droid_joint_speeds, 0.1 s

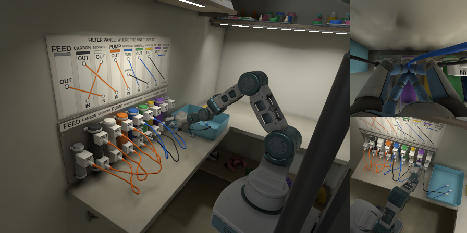R joints 78 -79 34 110 -14 -21 -59, 682 -78 942, 82 24 -52, 15 78 60, 5, tips 0 -15 155, 15 0 156, 0 9 152, -10 0 153. Torso joints 579. Base. Camera -100 664 1472, 64 -65 -40, -69 -72 8

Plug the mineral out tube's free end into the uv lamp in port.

[0.09, -0.02, -0.21, 0.11, -0.03, 0.13, 0.04, 0.84, 0.000, -0.017, 0.003, 0.019, 0.000, 0.003, 0.000, 0.013, 0.000, -0.013, 0.000, 0.001, 0.000, 0.000, 0.000, 0.00]
